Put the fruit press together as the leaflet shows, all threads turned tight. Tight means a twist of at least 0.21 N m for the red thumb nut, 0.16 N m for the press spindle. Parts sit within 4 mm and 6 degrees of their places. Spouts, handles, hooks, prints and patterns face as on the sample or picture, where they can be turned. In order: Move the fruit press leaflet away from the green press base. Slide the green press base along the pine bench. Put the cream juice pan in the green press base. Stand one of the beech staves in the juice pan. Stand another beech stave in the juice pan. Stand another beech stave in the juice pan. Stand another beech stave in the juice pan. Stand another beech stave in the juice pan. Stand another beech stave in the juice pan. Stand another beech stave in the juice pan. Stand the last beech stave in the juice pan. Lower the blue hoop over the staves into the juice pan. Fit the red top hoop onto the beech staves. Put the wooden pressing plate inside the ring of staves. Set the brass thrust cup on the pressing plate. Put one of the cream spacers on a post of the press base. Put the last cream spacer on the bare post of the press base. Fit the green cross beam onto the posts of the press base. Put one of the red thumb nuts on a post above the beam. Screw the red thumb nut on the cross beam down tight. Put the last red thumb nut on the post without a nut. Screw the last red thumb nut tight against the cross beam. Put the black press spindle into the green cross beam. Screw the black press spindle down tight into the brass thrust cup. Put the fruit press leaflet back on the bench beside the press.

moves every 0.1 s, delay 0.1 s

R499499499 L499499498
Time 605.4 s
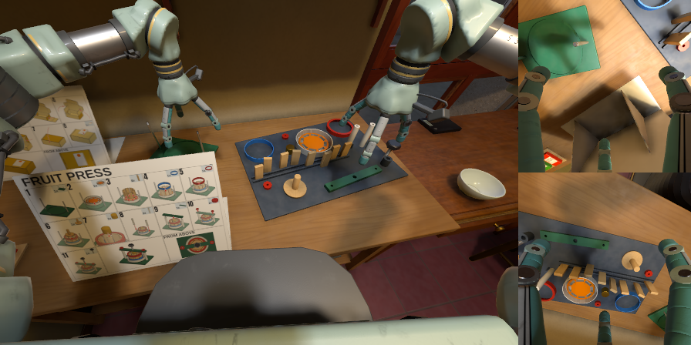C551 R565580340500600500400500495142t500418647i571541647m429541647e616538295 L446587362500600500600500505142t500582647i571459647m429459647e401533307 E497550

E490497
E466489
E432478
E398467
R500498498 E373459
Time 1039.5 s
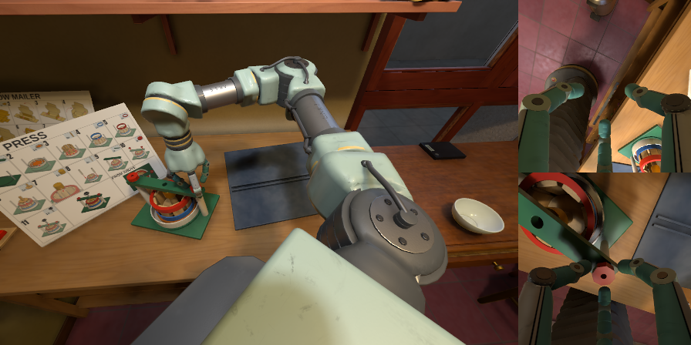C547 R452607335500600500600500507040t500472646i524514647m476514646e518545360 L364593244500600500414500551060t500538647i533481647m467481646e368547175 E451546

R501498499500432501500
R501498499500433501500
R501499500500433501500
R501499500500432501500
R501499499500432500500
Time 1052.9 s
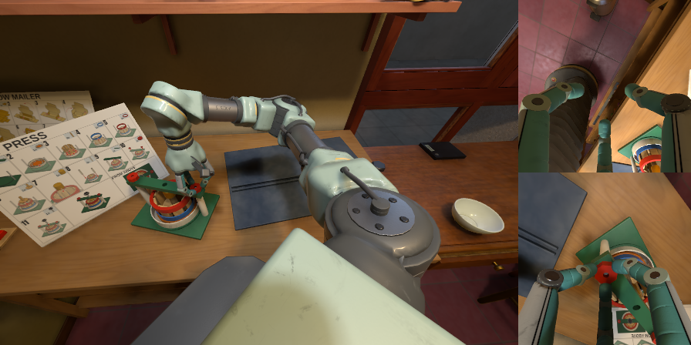C547 R452607335499600500401499484024t500481646i521507647m485511645e515569359 L364593244500600500414500551060t500538647i533481647m467481646e368547175 E451546

R500499501i477499490m510486493
Rt500506498i483504495m505487496
Rt500500501i493500497m503497498
Rt500501500i493498497m506497498
R501503503500500500500t500502499i492497496m507497497
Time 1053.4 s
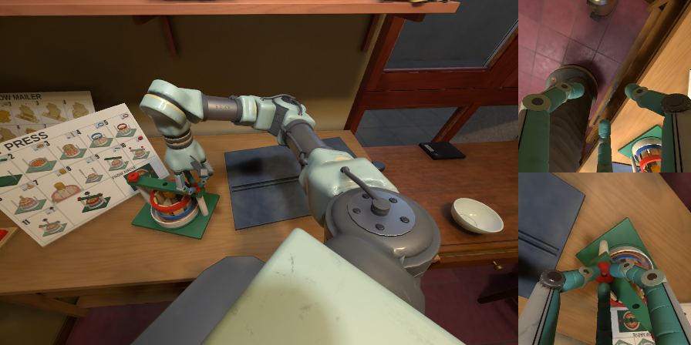C547 R451606335499600499402499478017t500485644i515507645m483509645e515568360 L364593244500600500414500551060t500538647i533481647m467481646e368547175 E451546

R501503502500505500500t500503499i491497496m508496497
R501502502500510500500t500504498i489496495m509495496
R501502502500515500500t500505498i488496494m510495495
R501503502500516500500t500506498i487495494m510494495
R501503501501517501500t500507497i485495493m511493494
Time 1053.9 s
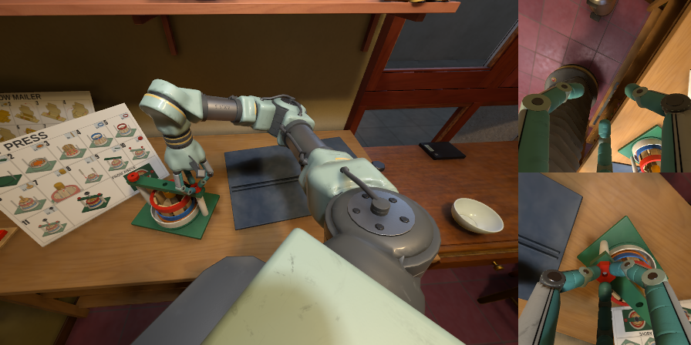C547 R451606335499600499401499487017t500485644i517506646m485510645e515568360 L364593244500600500414500551060t500538647i533481647m467481646e368547175 E451546

R501503501501517500500i483495492m511492493
R501503501500518500500t500508496i481495491m511490493
R501503501500517500500t500508496i480495491m512489492
R501503501500514500500t500509496i479496490m513488492
R501503500501510500500t500510495i477496489m513487491
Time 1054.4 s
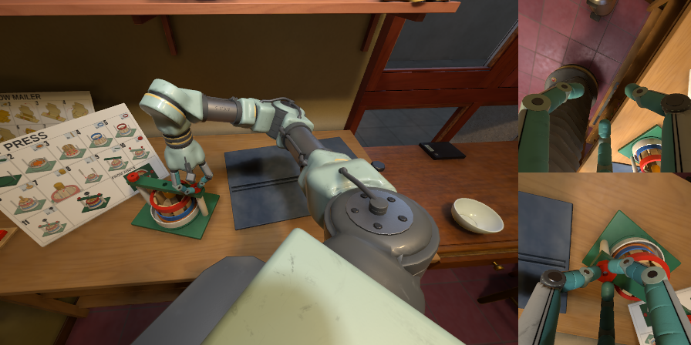C547 R451606335499600499401499512018t500486644i519502645m488513645e514570359 L364593244500600500414500551060t500538647i533481647m467481646e368547175 E451546

R501503500501508500500t500511495i476495488m514486490
R501503500500507500500t500512494i475495487m515485489
R501503500500506500500i474495486m516485488
R501503500500506500500t500513493i473494486
R501503500501506500500t500514493i472494485m517484487
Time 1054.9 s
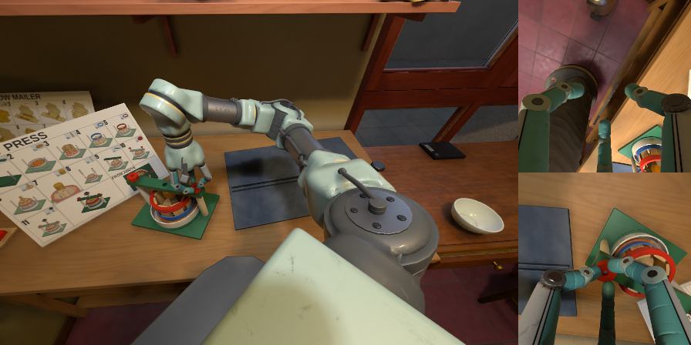C547 R451606335499600499403499524018t500486644i520502645m488513645e514571359 L364593244500600500414500551060t500538647i533481647m467481646e368547175 E451546

R501503500500507500500t500515492i471493484m518483486
R501503500500507500500t500515491i470493483m519483485
R501503500500507500500t500516491i469492482m520482484
R501503500501506500500t500517490i468492481m520481483
R501503500501506500500
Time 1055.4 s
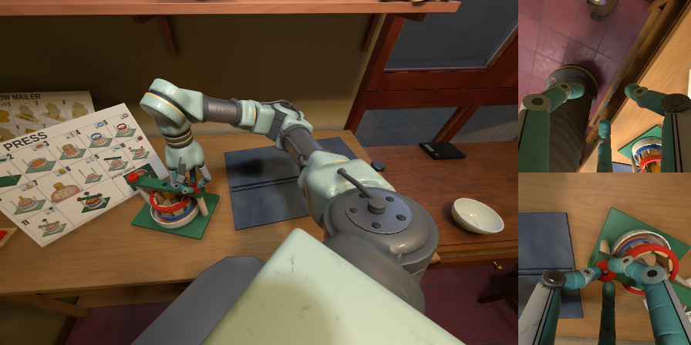C547 R451606335499600499405499532018t500486644i520501646m489513645e514571359 L364593244500600500414500551060t500538647i533481647m467481646e368547175 E451546

R501499500500499500500
hold
hold
hold
hold
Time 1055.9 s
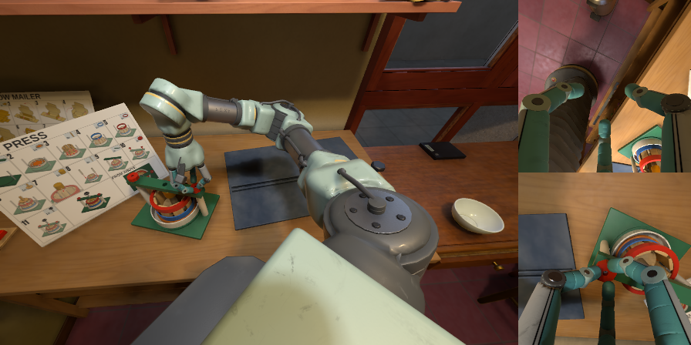C547 R452606335499600499405500533018t500486644i520501646m488513645e514571358 L364593244500600500414500551060t500538647i533481647m467481646e368547175 E451546

Rt500516491i470490482m521484484
R501499500500497500500t500508495i479495489m512489491
R501499500500481500500t500494501i495504498m498498499
R501499500501462501500t500486503i505510501m489503502
R502499500501448501500t500485503i507511501m487503502
R502499500501442501500t500486503i507513502m489503503
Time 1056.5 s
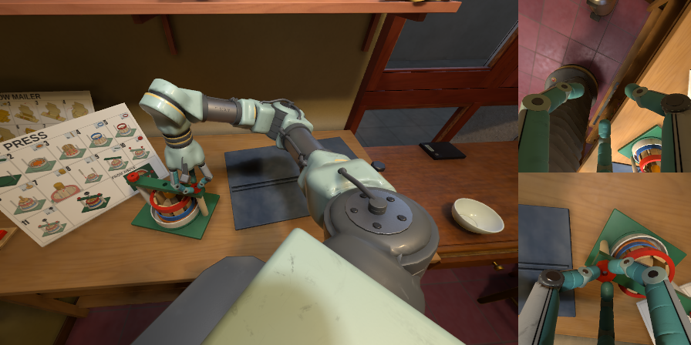C547 R452606335499600499401500516021t500482644i519504645m486512644e515570359 L364593244500600500414500551060t500538647i533481647m467481646e368547175 E451546

R501499499500440501500t500496501i503507501m495500501
R501499499500443501500i500502500
R501499499500460500500t500502500
R501498500501479500500
hold
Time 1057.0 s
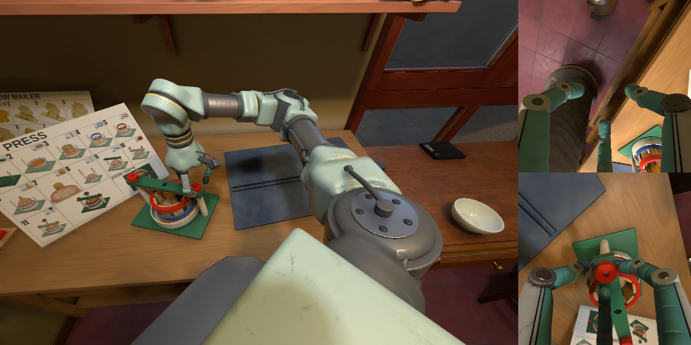C547 R452606335499600499421498439041t500471647i525515647m476514647e516564360 L364593244500600500414500551060t500538647i533481647m467481646e368547175 E451546

hold
R501499499
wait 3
R501499498
hold
hold
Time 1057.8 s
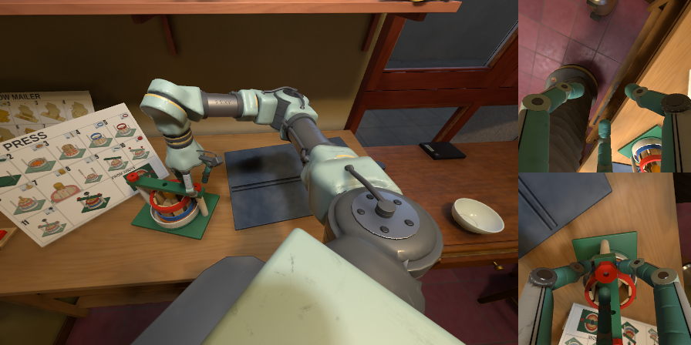C547 R452606335499600499424499435040t500472647i525514646m476514647e516563360 L364593244500600500414500551060t500538647i533481647m467481646e368547175 E451546

hold
R500501500t500506500i497498500m504498500
R500502500i490494500m505497499
R501503500t500506499
R501501499500504500500t500506499i496497500m505497500
R501500500500521500500i501500499
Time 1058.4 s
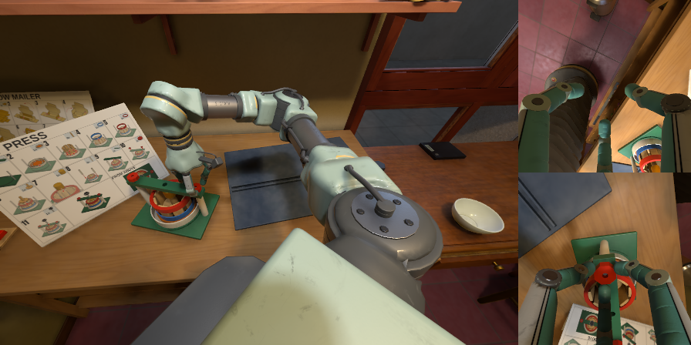C547 R452607335499600499424499435029t500478647i519511647m480511646e516564360 L364593244500600500414500551060t500538647i533481647m467481646e368547175 E451546

R501499500499542500500t500501500i496498499m501500500
R501500500499557500500t500505498i489495496m506496497
R501500500499563500500t500508496i483492493m510492494
R501499500500564499500t500509496i485493493
R501499499500561499500t500509496i483495493e492521495
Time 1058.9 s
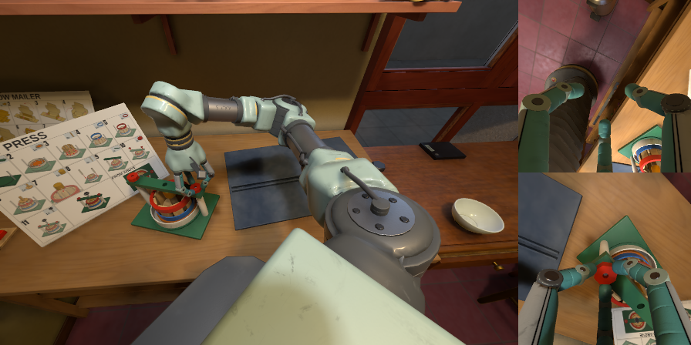C547 R452607335499600499400499494026t500479647i520507647m483511646e515568359 L364593244500600500414500551060t500538647i533481647m467481646e368547175 E451546

R500499500500544500500t500510495i480498492m510491494
R501500500499524500500t500510495i479501492m510487493
R501500501t500511495i479503492m510484492
R501500500500497500500t500505498i485507496m504486496
Rt500500501i491502497m504493498
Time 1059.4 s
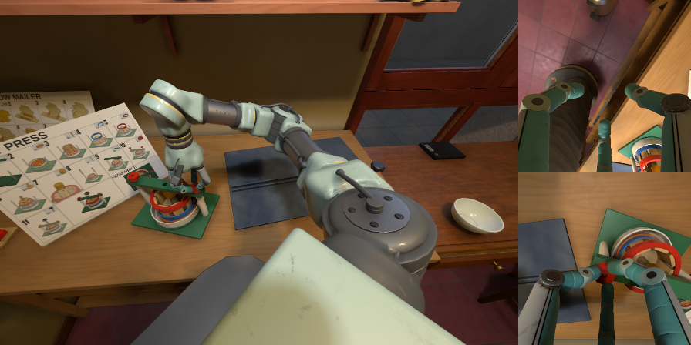C547 R451606335499600498409500541019t500485643i517503645m485513645e514573358 L364593244500600500414500551060t500538647i533481647m467481646e368547175 E451546

Rt500501500i490501497m505493497
Rt500503499i490499496m507494496
R503502501i489499496m508493496
R502499500500500500500t500504498i488498495m509493495
Rt500505497i487497494m510492494
Rt500506498i486497494m511491494
Rt500507497i485496493m512491493
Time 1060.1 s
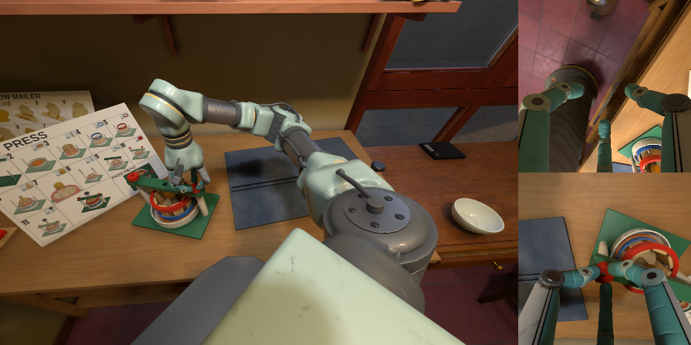C547 R451606335499600499407499538018t500485644i516504645m484511645e513573358 L364593244500600500414500551060t500538647i533481647m467481646e368547175 E451546

R502499500500500500500
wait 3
R502500500i485495493
R503502501501496500500t500503498i489498495m509493495
R503502501501480500500t500495501i499503499m500497499
R503502501501461500500t500489502i507508501m493502501
R503502501501447500500t500487503i509509502m492503502
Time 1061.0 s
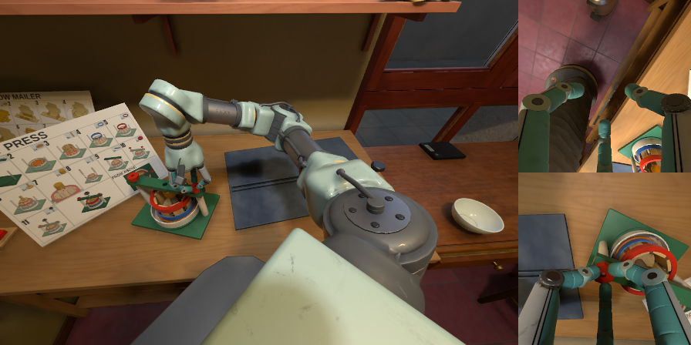C547 R451606335499600499404499527018t500484644i516506645m483510645e514572358 L364593244500600500414500551060t500538647i533481647m467481646e368547175 E451546

R502502501501441500500t500485503i510509502m491505502e504479504
R501500500500440501500t500494501m495503501
R501498499500443501500t500499500i502502500m498501500
R501498498500460501500
R501498499i499499500m501500500
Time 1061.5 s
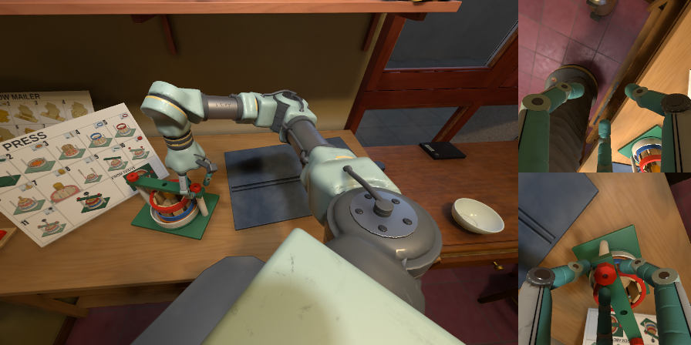C547 R452607335499600499415499447042t500471647i525515646m475514647e516565360 L364593244500600500414500551060t500538647i533481647m467481646e368547175 E451546

R501499499500493500500t500501500
hold
hold
hold
Rt500504500i497498500m504497500
R501499500t500511500i491494500m509494500
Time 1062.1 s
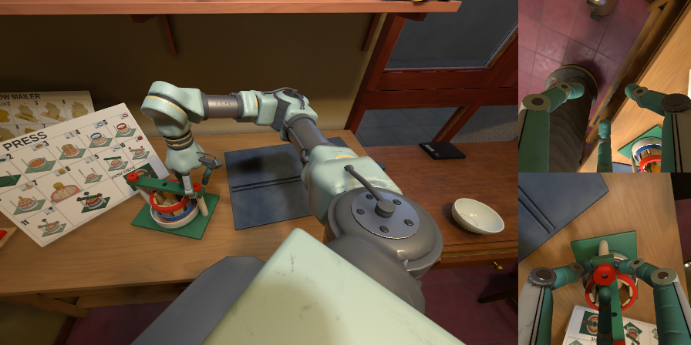C547 R452607335499600499422499438040t500472647i524514646m476514647e516563360 L364593244500600500414500551060t500538647i533481647m467481646e368547175 E451546

Rt500504499i496497498m505497498
R501500500500504500500t500502500i498499500m502499500
R501500500500522500500t500503499i497498499m504498498
R501499500500542500500t500508498i490495497m510494496
R501499500500557499500t500513495i484491493m516490492
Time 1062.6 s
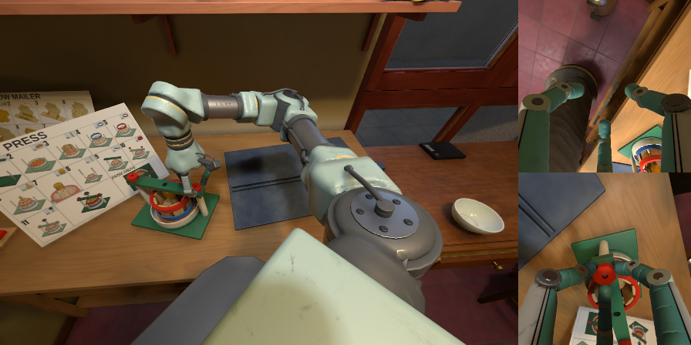C547 R452607335499600499415499448028t500479646i520511646m481512646e516564360 L364593244500600500414500551060t500538647i533481647m467481646e368547175 E451546

R501499500499563499500t500513494i483491491m516488491
R502499499499564499500i483493492m513485492
R502499498499561500500i480497492m509484493e491528493
R500500500501481500500t500511495i482501493m506486495e500495501
Rt500504499i486500495m508490495
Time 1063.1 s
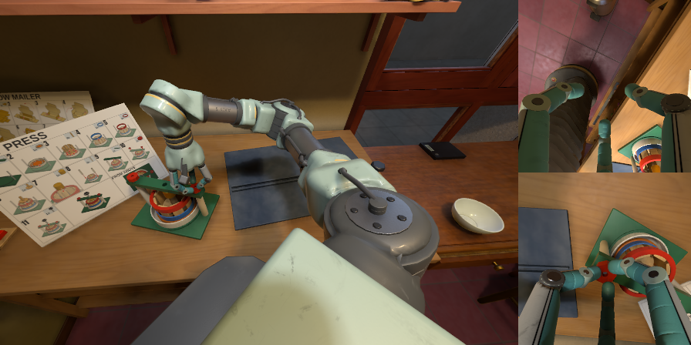C547 R451606335499600499405499532018t500486643i519502645m488514645e514570359 L364593244500600500414500551060t500538647i533481647m467481646e368547175 E451546

Rt500505498i486499494m510489494
Ri487496493m513491493
Rt500507497
R501503502500501500500t500509496i486493492m516492491
R501503502500506500500i485493492m517491491
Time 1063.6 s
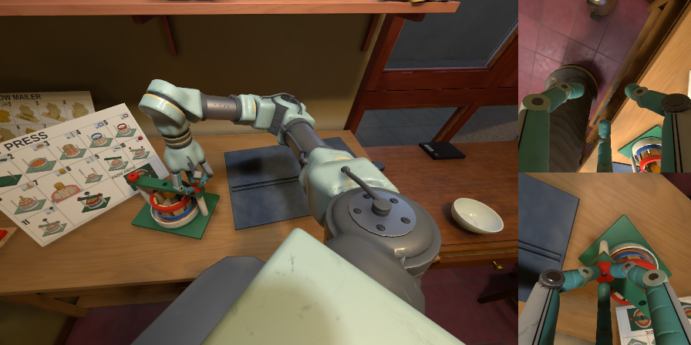C547 R451606335500600499400500492017t500485644i515507645m484508645e515567360 L364593244500600500414500551060t500538647i533481647m467481646e368547175 E451546

R501503502500510501500t500510495i484492491m518490490
R501503502500513501500t500511495i483492490m519490490
R501503502500514500500t500512494i481492489m519489488
R501503501500514500500t500513494i479492488m519488488
R501503500500514500500t500513493i477492487m519487487
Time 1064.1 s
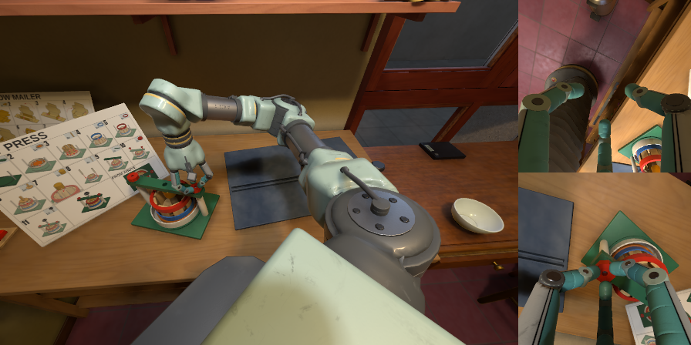C547 R451606335499600499400499508017t500485644i518505645m487509645e515568359 L364593244500600500414500551060t500538647i533481647m467481646e368547175 E451546

R502503500500515500500t500514492i476492486m519487486
R502503500500513500500t500515492i474492485m520486485
R502503500500510500500
R501503500500507500500t500516491i472492484m521484484
R501503499500506500500t500517491i471492483m522483483
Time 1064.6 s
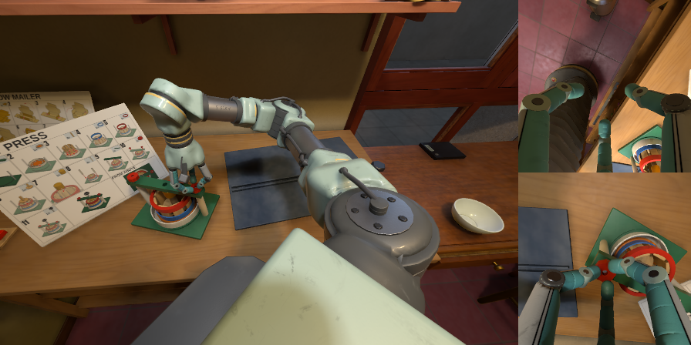C547 R451606335499600499403499526018t500485644i520503645m489511645e515569359 L364593244500600500414500551060t500538647i533481647m467481646e368547175 E451546

R501503499500505499500t500518490i470492482m522482482
R501503499500505499500t500518489i469491481m523482481
R501503499500504499500t500519489i468491480m524481480
Rt500520488i467491479m524480479
Ri466491478m525480478
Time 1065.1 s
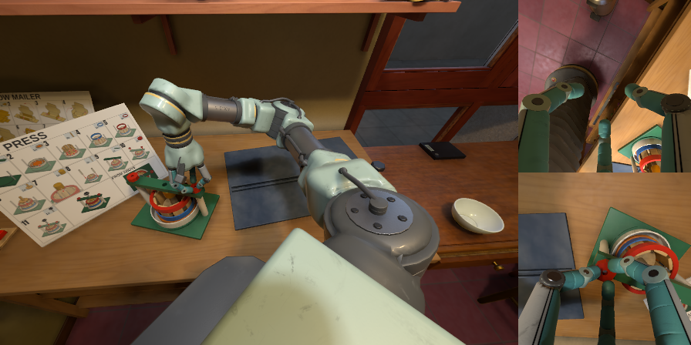C547 R451606335499600499406500533018t500485644i520502645m489512645e514570359 L364593244500600500414500551060t500538647i533481647m467481646e368547175 E451546

Rt500521487i465490477m526479477
hold
Rt500522486i464490476m527479476
R501499500500500500500
hold
hold
hold
R501499499500500500500
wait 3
R501501499t500521487i467487477m526480477
R501503499501501500500t500508494i480493488m514488488
Rt500484502i505507500m489503500
R501502499t500468503i522517502m472513502
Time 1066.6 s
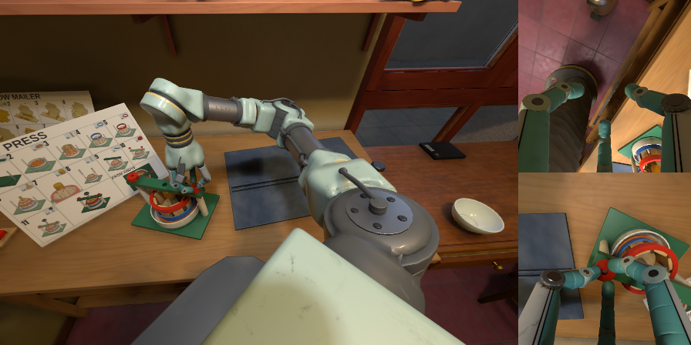C547 R451606335499600499405499533018t500485644i520501645m489512645e515570359 L364593244500600500414500551060t500538647i533481647m467481646e368547175 E451546

R502495499t500466503i526520502m467515502
R504485500500499500500t500475501i519519502m475511502
R513475502500494500500t500492500i507511500m489503500
R524471505500488500500t500499500i500505500
R538475509500480500500
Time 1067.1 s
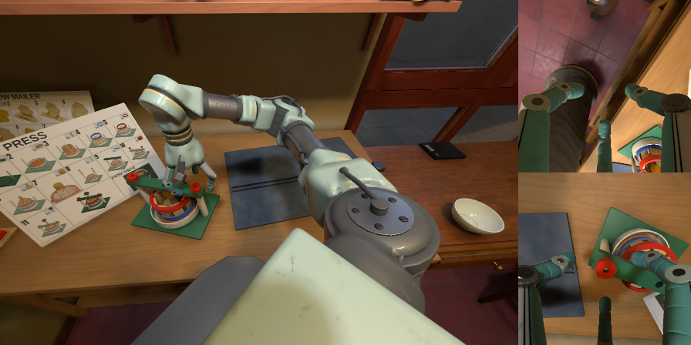C547 R452603335499600499405499532082t500450646i542523647m458525647e515567359 L364593244500600500414500551060t500538647i533481647m467481646e368547174 E451546

R548481512500474500500
R549487513500473500500t500501500
R545491512500475500500
R538493510501479500500
R535494509501481500500
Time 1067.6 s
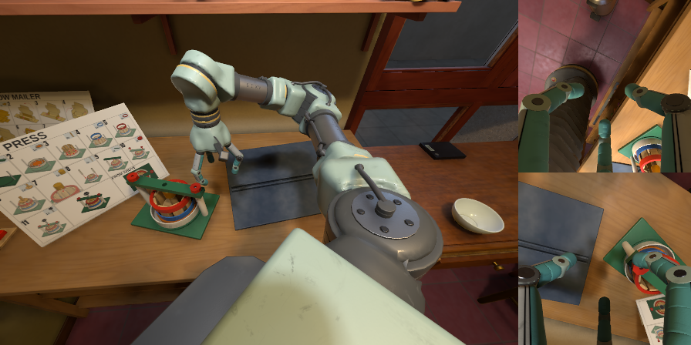C547 R470595340499600499400499499081t500452646i542524647m458524646e533560361 L364593244500600500414500551060t500538647i533481647m467481646e368547174 E451546

R537495509501479500500
R544495510500476500500
R555497513500469500500
R565498515500464500500
R573501517501459500500
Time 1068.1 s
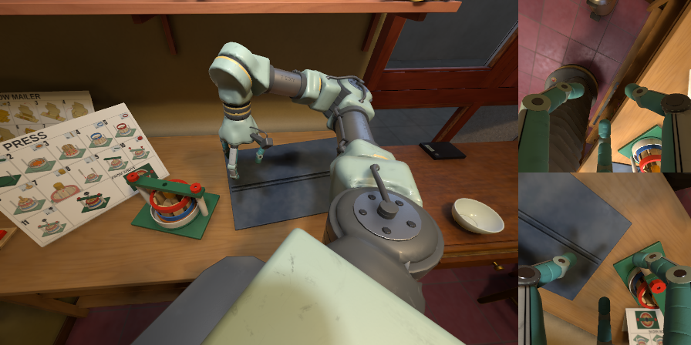C547 R487593345499600499406499466080t500452646i542524647m458524646e554556358 L364593244500600500414500551060t500538647i533481647m467481646e368547175 E451546

R577502518501457500500
R579504518501456499500
R579505518501456499500
R578506518501456499500
R578507517501456500500
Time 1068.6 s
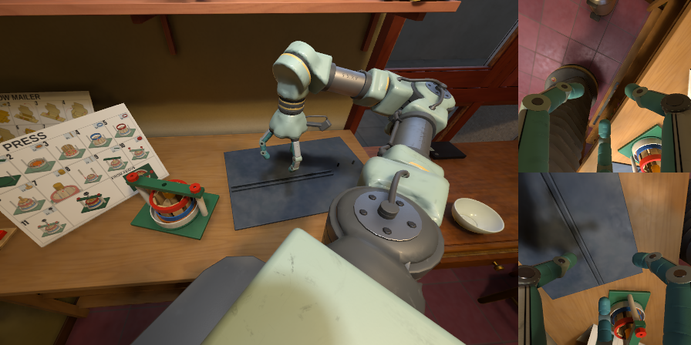C547 R518595353499600500443499418080t500452646i542524647m458524646e586552341 L364593244500600500414500551060t500538647i533481647m467481646e368547175 E451546

R578508517501455500500m501500500e546486445
R579508517501455499500e539486447
R579508517501455499500
R579508517501456499500
R578508517501456499500
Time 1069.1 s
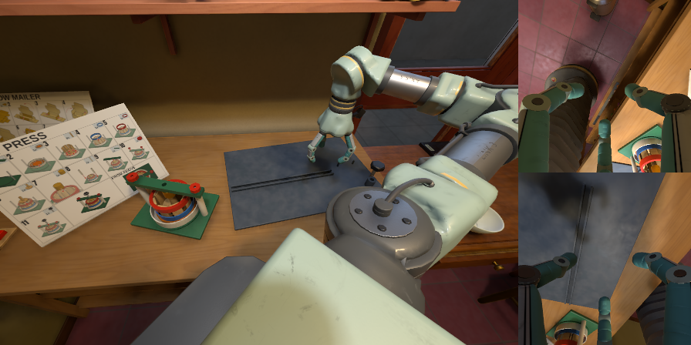C547 R551599361499600499504500400080t500452646i542524647m458524647e607546317 L364593244500600500414500551060t500538647i533481647m467481646e367547175 E451546

R578508517501455499500e513485469
R578508517501455499500e508488478
R577509517501456500500e505490484
R573511516501459500500e502493492
R566513514501462499500e500497499
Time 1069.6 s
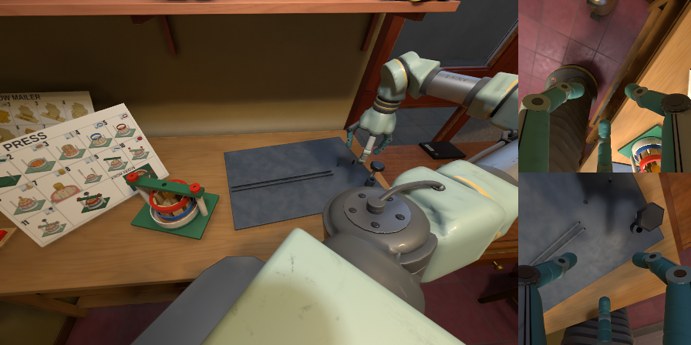C547 R584603369500600500563500422080t500452646i542524647m458524647e612539304 L364593244500600500414500551060t500538647i533481647m467481646e367547175 E451546

R554519512501469499500e499503504
R542524509501475499500e499509507
R526526505501484499500
R514522502
R505514500
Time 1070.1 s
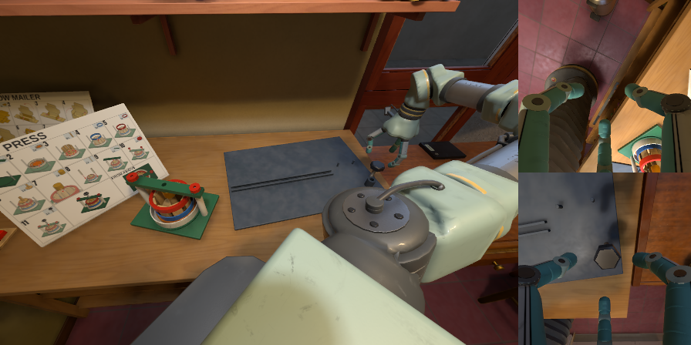C547 R606612374500600500590500456080t500452646i542524647m458524647e612540305 L363593244500600500414500551060t500538647i533481647m467481646e367547175 E451546

R501506499500499500500
hold
hold
hold
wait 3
R499497499
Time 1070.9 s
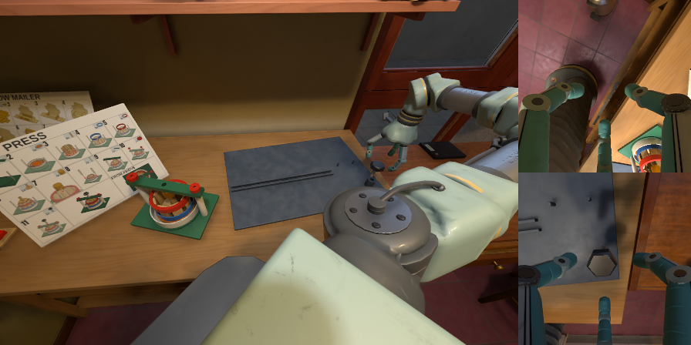C547 R607616374500600500591500459080t500452646i542524647m458524647e612542305 L363593244500600500414500551060t500538647i533481647m467481646e367547175 E451546

hold
hold
hold
R499502499500498500500t500504500i496498500m504498500
R498506499500496500500t500505500i496497500
R497513500500495500500t500505500i496497500m504498500
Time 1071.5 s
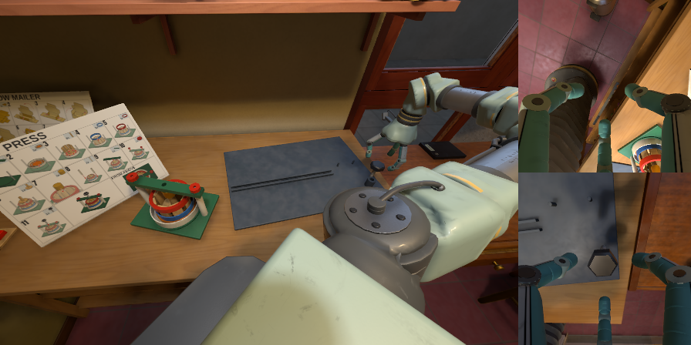C547 R607616375500600500592500460077t500454646i540523647m460523647e612542305 L363593244500600500414500551060t500538647i533481647m467481646e367547175 E451546

R498517500500496500500t500505500i496497500m504497500
R499518500t500505500i496498500m504497500
R500515499t500505500i495498500m504497500
Rt500505500i495498500m504498500
R500503498t500505500i496497500m505498500
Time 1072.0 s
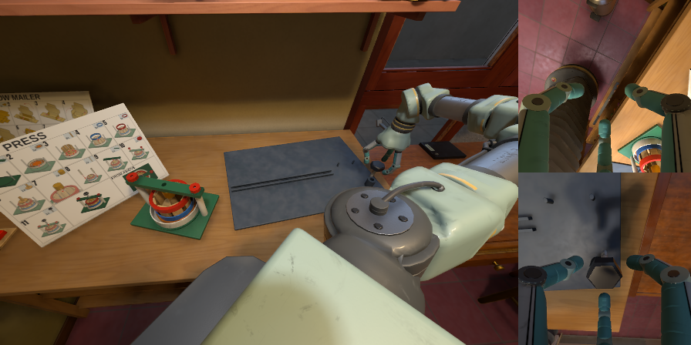C547 R606623375500600500593500464063t500461646i534520647m465520647e612545307 L363593244500600500414500551060t500538647i533481647m467481646e367547175 E451546

Rt500505500i496497500m505498500
Rt500505500i496497500m504498500
Rt500505500i495498500m504497500
Rt500504500i495498500m504497500
Rt500504500i495498500m504497500
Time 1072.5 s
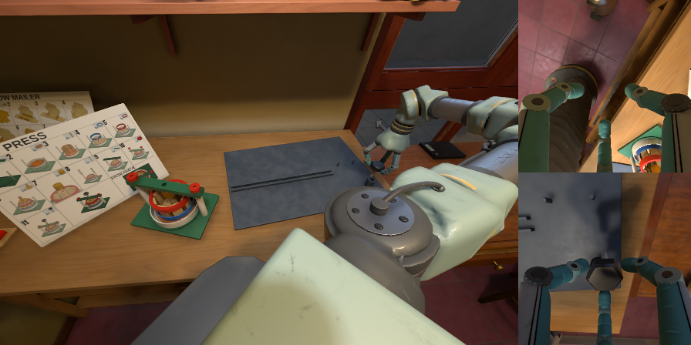C547 R606624375500600500593500464048t500469646i528516647m472516647e612545307 L363593244500600500414500551060t500538647i533481647m467481646e367547175 E451546

Rt500504500i496497500m504498500
Rt500504500i496497500m504498500
Rt500505500i496497500m505498500
Rt500503499i495497498m505497498
Rt500509496i487493494m513492494
